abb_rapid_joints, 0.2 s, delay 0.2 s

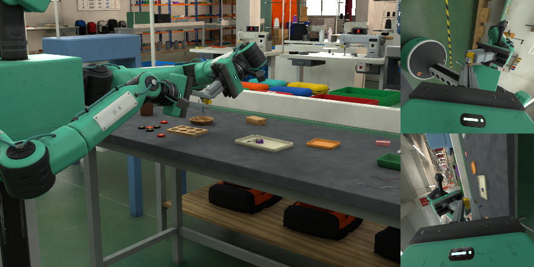R joints 77 -2 -72 100 52 -39 117, 470 333 202, 17 95 -27, -4 -26 -96, 16. L joints 69 84 -53 105 -30 89 19, 445 364 205, -15 -86 -49, -9 -49 87, 2. Torso joints 481. Camera 1403 -721 458, -65 72 -24, 74 67 -1
T_ROB_R: MoveAbsJ [77.3,-2.1,-72.4,99.6,51.8,-39.0,117.1], vmax, fine, tool0;
T_ROB_R: g_MoveTo 16.3;
T_ROB_L: MoveAbsJ [68.7,83.5,-53.2,104.6,-29.8,88.8,18.5], vmax, fine, tool0;
T_ROB_L: g_MoveTo 1.7;
Set_torso [481.2];

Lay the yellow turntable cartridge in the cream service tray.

T_ROB_R: MoveAbsJ [77.4,-2.1,-72.5,99.6,52.1,-38.9,116.9], vmax, fine, tool0;
T_ROB_R: g_MoveTo 0.3;
T_ROB_L: MoveAbsJ [68.7,83.8,-53.1,104.8,-29.8,88.7,18.3], vmax, fine, tool0;
T_ROB_L: g_MoveTo 16.7;
